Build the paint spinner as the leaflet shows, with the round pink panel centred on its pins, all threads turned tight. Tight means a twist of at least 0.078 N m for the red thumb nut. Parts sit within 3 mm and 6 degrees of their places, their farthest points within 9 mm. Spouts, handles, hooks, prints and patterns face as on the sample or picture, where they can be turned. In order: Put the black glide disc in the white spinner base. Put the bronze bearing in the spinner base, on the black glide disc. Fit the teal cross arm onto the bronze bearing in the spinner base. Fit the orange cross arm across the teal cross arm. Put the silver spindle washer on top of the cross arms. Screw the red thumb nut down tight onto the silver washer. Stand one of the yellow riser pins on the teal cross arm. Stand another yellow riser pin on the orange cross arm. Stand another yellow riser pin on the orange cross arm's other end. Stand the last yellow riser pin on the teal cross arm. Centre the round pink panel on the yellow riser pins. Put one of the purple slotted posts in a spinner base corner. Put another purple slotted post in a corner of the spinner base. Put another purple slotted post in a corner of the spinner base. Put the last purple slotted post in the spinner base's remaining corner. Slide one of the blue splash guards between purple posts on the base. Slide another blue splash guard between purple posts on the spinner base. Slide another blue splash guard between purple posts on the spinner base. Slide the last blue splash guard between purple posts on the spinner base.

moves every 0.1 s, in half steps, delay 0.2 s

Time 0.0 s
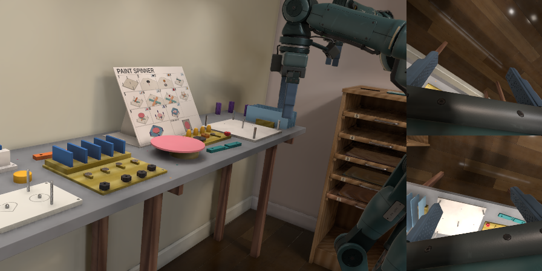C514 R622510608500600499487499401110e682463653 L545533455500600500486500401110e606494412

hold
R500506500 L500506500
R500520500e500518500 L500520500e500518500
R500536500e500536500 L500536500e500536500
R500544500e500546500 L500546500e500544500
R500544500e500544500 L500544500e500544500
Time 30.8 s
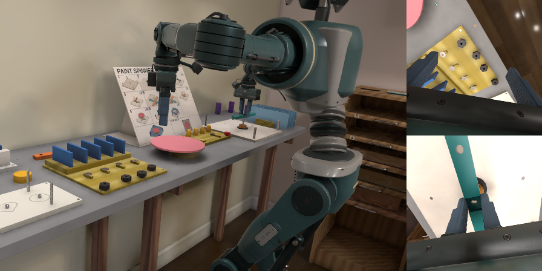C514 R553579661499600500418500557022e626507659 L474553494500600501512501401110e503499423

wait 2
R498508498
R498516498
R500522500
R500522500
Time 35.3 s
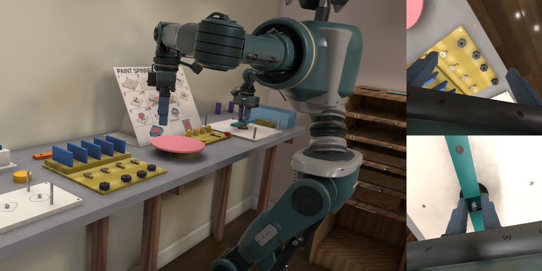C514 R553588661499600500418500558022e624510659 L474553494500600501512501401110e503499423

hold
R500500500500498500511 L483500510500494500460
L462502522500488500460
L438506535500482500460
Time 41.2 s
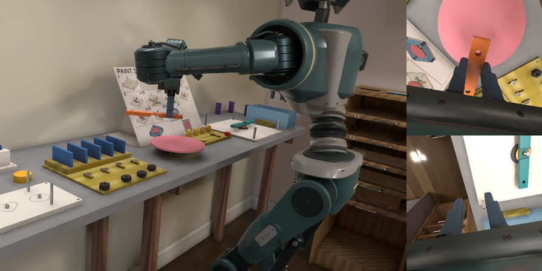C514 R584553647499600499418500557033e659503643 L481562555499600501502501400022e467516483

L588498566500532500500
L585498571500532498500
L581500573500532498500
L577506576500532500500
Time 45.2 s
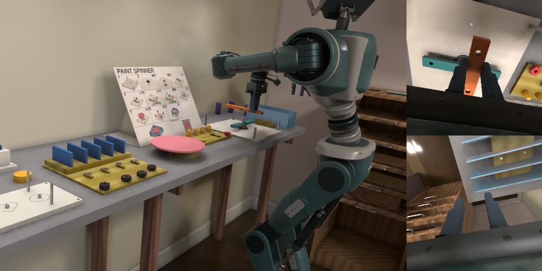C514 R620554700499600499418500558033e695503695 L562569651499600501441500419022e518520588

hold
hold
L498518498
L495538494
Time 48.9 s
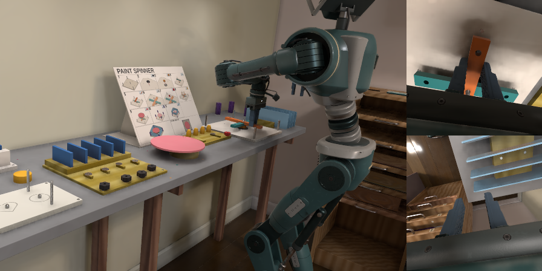C514 R620553700499600499418500558033e695503695 L563586654499600501441500419022e522527590

L500502500
L500504500
L500506500
L500506500
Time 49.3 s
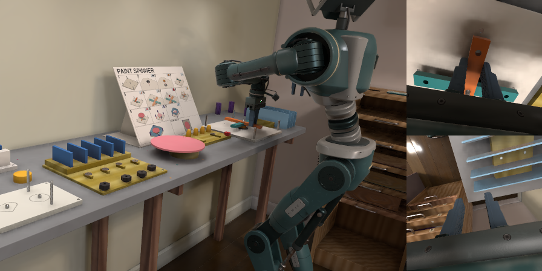C514 R620553700499600499418500558033e695503695 L563586654499600501442500419022e522527590

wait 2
L500500500
hold
L500500500500500500511
hold
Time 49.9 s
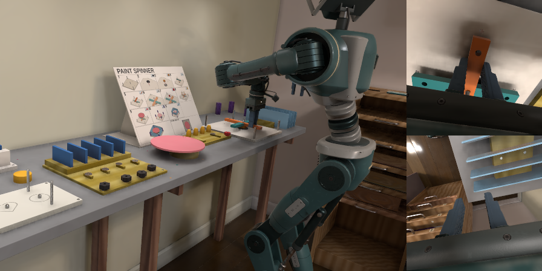C514 R619553700499600499418500558033e695503695 L563587654499600501442500419022e523528590

hold
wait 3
L500498500
L498484498500498500500
L493470495500494500500
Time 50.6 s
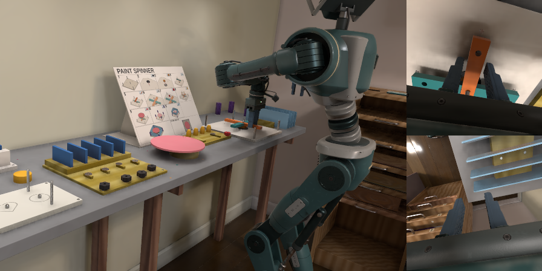C514 R619553700499600499418500558033e695503695 L563587654499600501442500419033e523528590

L480470480500482500500
L466478468500470498500
L458484465500466498500
L455490463500464500500
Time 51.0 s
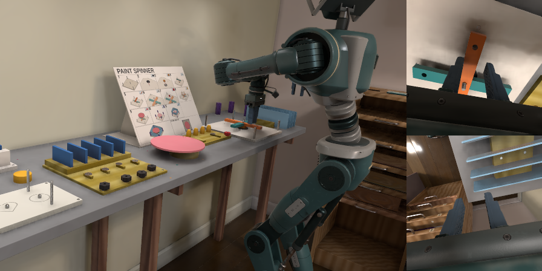C514 R620553700499600499418500557033e695503695 L559581650500600501453501412033e518525586

L457494461500464500500e474508453
L457498461500464500500
L455500461498464500500
L455498461498464500500
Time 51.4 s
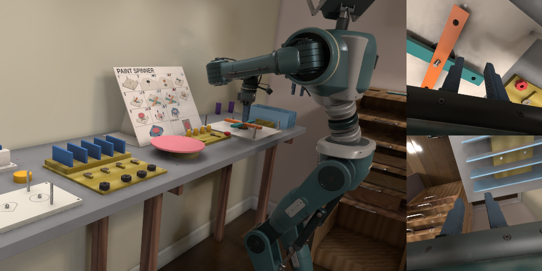C514 R620553700499600499418500558033e695503695 L551579643500600501475501403033e512526575

L457498461500464500500
L457500463500466500500
L457502463500466500500
L457502463500464500500
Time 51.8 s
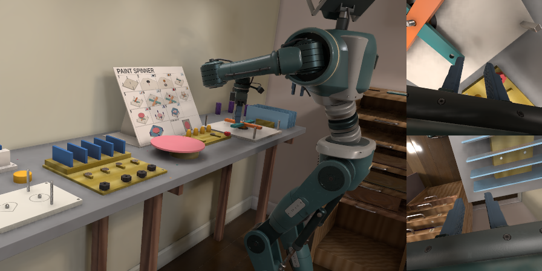C514 R620553700499600499418500558033e695503695 L541579634500600501502501400033e508526564

L455500461500464500500
L457500461500464500500
L457502461498464500500
L457504463498464500500
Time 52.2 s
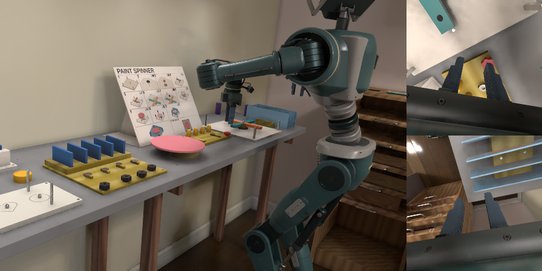C514 R619553700499600499418500558033e695503695 L531579626500600501529501404033e505526553

L457502463500466500500
L458502465500468500500
L467502472500474500500
L478502480500482500500
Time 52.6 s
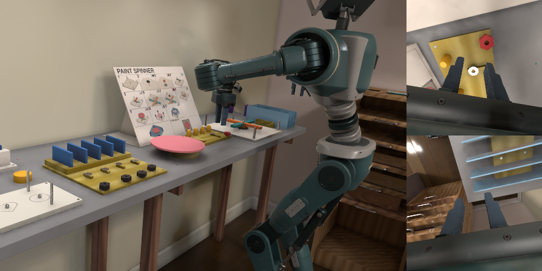C514 R619553700499600499418500558033e695503695 L522580618500600501553501415033e504526542

L491502491500490500500
hold
L500500500
hold
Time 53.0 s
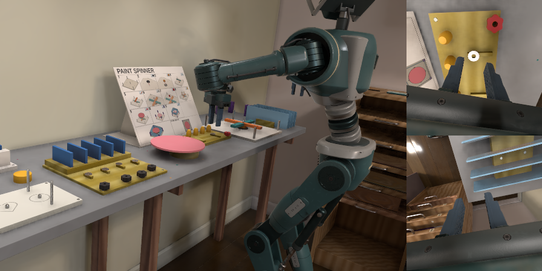C514 R620553700499600499418500558033e695503695 L518580614500600501563501423033e504526539

L498502500
L498512502
L500524502
L500534500
L500538500
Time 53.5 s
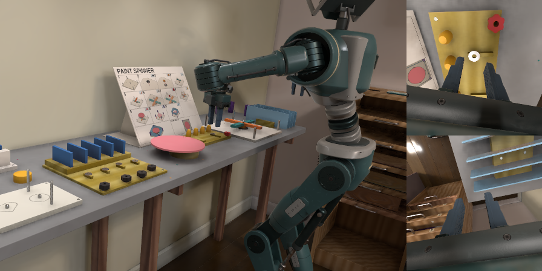C514 R620553700499600499418500558033e695503695 L517582614500600501563501422033e505527539

L500532500
L498522500
hold
L500504500
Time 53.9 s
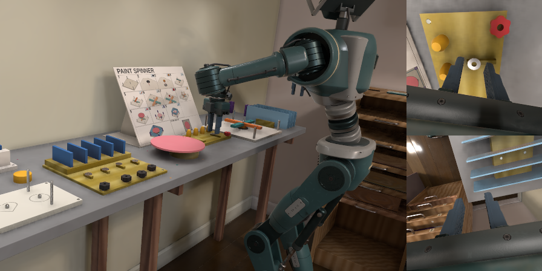C514 R619553700499600499418500557033e695503695 L517589614500600501563501422033e506529539

hold
hold
L500504500500500500477
hold
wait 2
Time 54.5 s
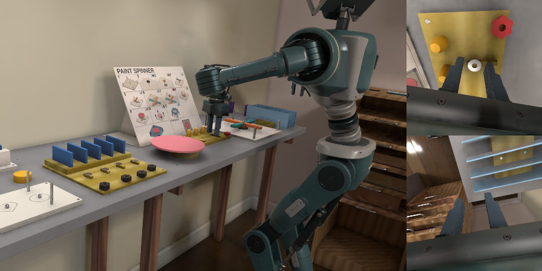C514 R620553700499600499418500557033e695503695 L518589614500600500563500422029e506529539

hold
hold
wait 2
L502486502
L507468509
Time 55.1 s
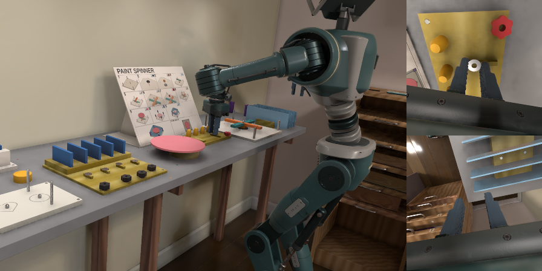C514 R620553700499600499418500558033e695503695 L517589614500600501563500422020e506529539

L526456535
L547454559
L557462574
L559472580
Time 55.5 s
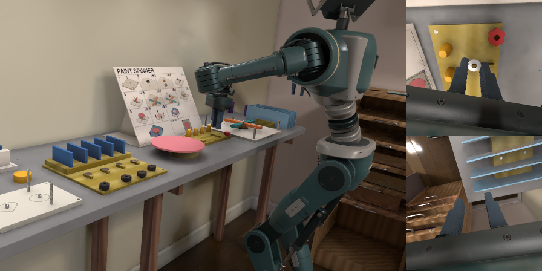C514 R620553700499600499418500558033e695503695 L523581621500600501563501422020e505528547

L562480582
L564484583
L564490583
L564496581
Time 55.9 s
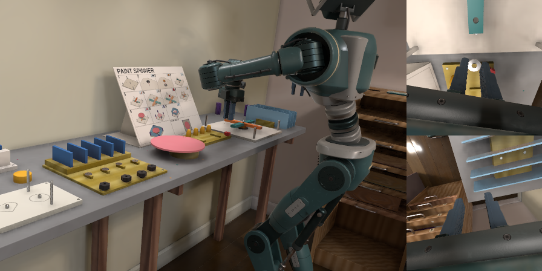C514 R619553700499600499418500558033e695503695 L537576639500600500563500422020e510527569

L564500583
L559504580
L543514556
L523522530
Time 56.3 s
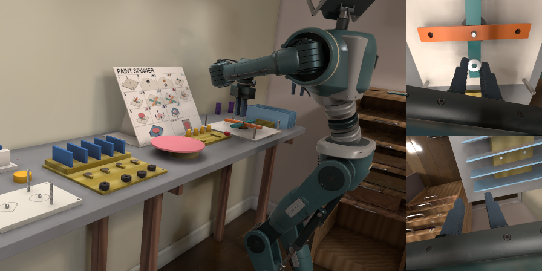C514 R620553700499600499418500558033e695503695 L550576657500600500563500422020e520526588

L507518511
L502506504
hold
hold
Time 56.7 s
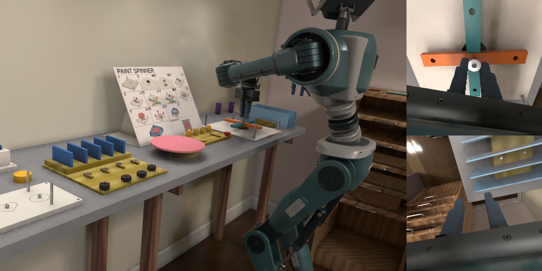C514 R619553700499600499418500557033e695503695 L554579661500600501563501422020e524527591

L498506500
L498514500500500498500
L498520500
L500522500
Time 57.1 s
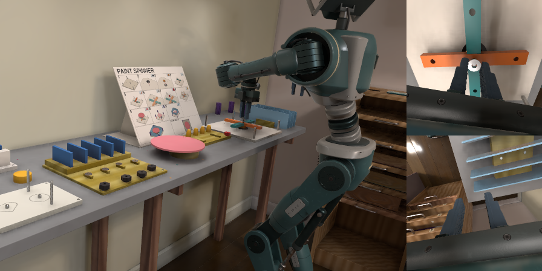C514 R619553700499600499418500558033e695503695 L554581661500600500563500422020e524528591

L500516498
L498508500
L498502500
L500502498
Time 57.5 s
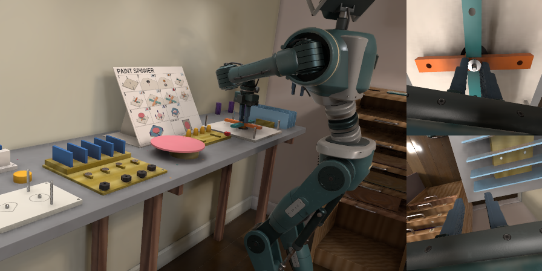C514 R620553700499600499418500558033e695503695 L553584661501600500563500422020e524529591

L502504500
hold
hold
L500506502
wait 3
L500502502
L500498500
hold
L500502498
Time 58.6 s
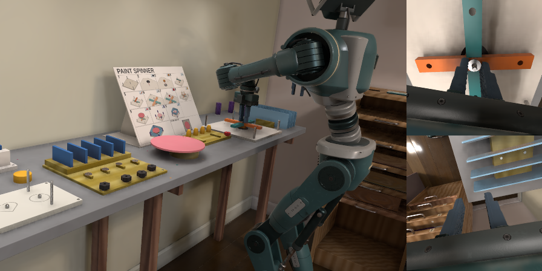C514 R620553700499600499418500558033e695503695 L553584661500600500563500422020e524529591

hold
L502502500
L502504502
L500504502
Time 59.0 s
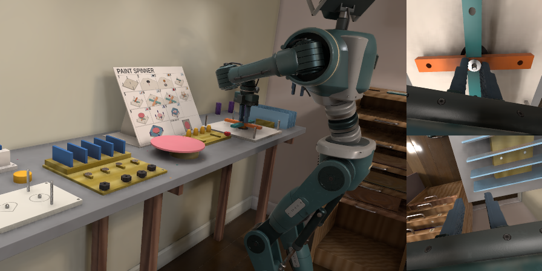C514 R620553700499600499418500558033e695503695 L553584661500600501563500422020e524529591

hold
L498502502
L498500500
hold
hold
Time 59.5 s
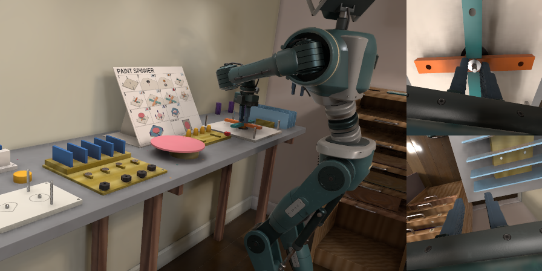C514 R620553700499600499418500558033e695503695 L553584661501600500563500422020e524530591

R500500500500500500505 L498500500500500500512
hold
hold
hold
hold
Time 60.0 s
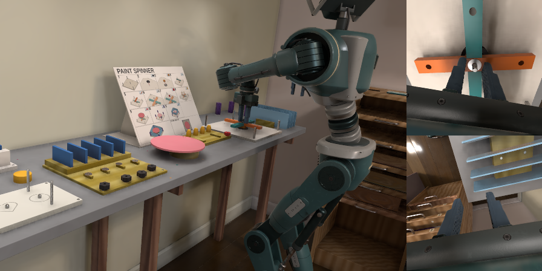C514 R619553700499600499418500557038e695503695 L553584661501600500563500422032e524530591

hold
L500498500
L500482500
R498500498 L500464496
R486504487500496500500 L491444473
R473508473500490500500 L482434448e461482460
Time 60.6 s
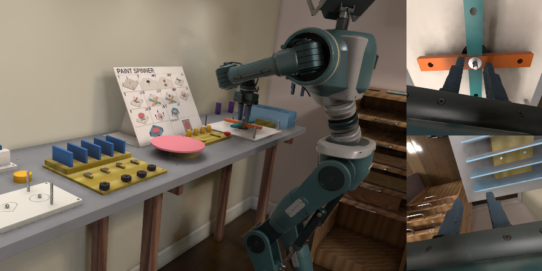C514 R619553700499600499418500558038e694503695 L553580661500600501563500422032e523528591

R453514455500482500500 L472438429e455488445
R435520441500478500500 L468452417500500500500
R426522432500476500500 L466462411e449474421
R426522430500476500500 L465470405e452464419
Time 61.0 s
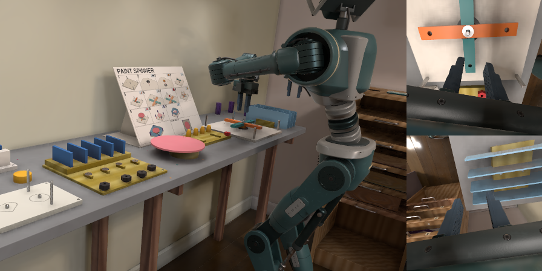C514 R610556691500600499412500547038e684503702 L548568647500600501563501422032e514524579

R426522432500474500500 L465474403e460472412
R428522430500474500500 L465478403
R426520432500476502500 L465480403
R426520432498476502500 L465482403498500500500
